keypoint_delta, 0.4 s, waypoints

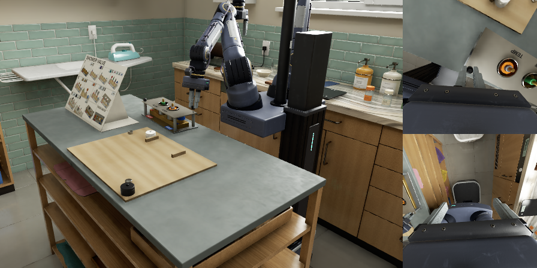R 189 197 1864, 0 100 0, 76 0 65, 110. L -30 456 1430, -11 98 -17, -86 -1 51, 15. Base. Camera 563, 0 38 92, 100 -1 0

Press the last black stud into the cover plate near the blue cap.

R500500500 L500502500505499495493499503 B500500500
